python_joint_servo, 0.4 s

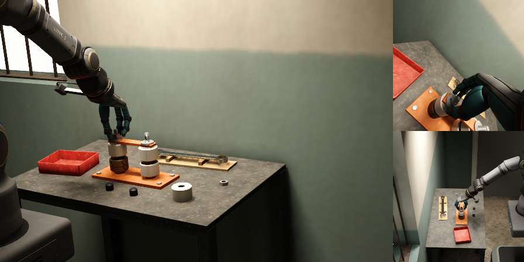R joints -18 10 -13 120 -8 14 15, 503 46 906, 0 0 -100, 100 -2 0, 26, tips 13 20 105, 20 59 106, 5 59 105. Torso joints 492. Base. Camera -609 -860 1319, 82 50 -28, 51 -86 -6
arm.servo_j([-0.310, 0.177, -0.221, 2.087, -0.145, 0.247, 0.254])
arm.gripper.move(0.026)
arm.move_thumb(0.013, 0.020, 0.105)
arm.move_index(0.020, 0.059, 0.106)
arm.move_middle(0.005, 0.059, 0.105)
torso.move(0.492)
base.move(0.000, 0.000, 0.000)

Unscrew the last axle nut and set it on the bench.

arm.servo_j([-0.927, 0.390, -0.718, 1.905, -0.506, 0.689, 1.457])
